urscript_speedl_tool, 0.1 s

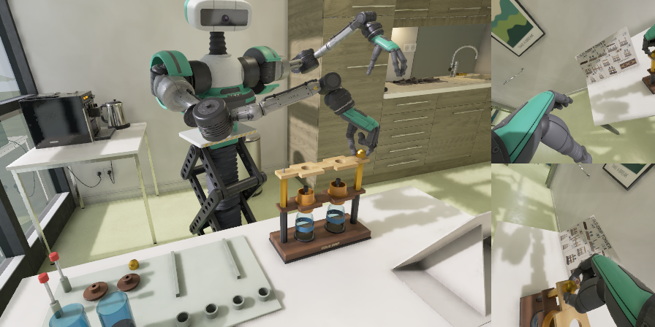R 324 291 754, 0 100 0, 93 0 -37, 10, tips 15 29 125, 18 64 125, 7 45 69, -10 41 62, -22 41 56. L 521 104 1096, 0 100 0, -61 -1 79, 96, tips 15 12 123, 21 -106 124, 4 -106 125, -13 -107 122, -28 -104 102. Base. Camera 1309, -2 38 92, 100 5 0

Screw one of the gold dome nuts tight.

speedl(in_tool([0.000, 0.000, 0.000, 0.00, 0.00, 0.00]), a=5) # right
rq_move(255) # right
set_thumb([-0.044, -0.213, 0.069]) # right
set_index([-0.045, 0.200, 0.066]) # right
set_middle([0.000, 0.000, 0.000]) # right
set_ring([0.000, 0.000, 0.000]) # right
set_little([0.000, 0.000, 0.000]) # right
speedl(in_tool([0.000, 0.000, 0.000, 0.00, 0.00, 0.00]), a=5) # left
rq_move(0) # left
set_thumb([0.000, 0.000, 0.000]) # left
set_index([0.000, 0.000, 0.000]) # left
set_middle([0.000, 0.000, 0.000]) # left
set_ring([0.000, 0.000, 0.000]) # left
set_little([0.000, 0.000, 0.000]) # left
set_base([0.000, 0.000, 0.00])
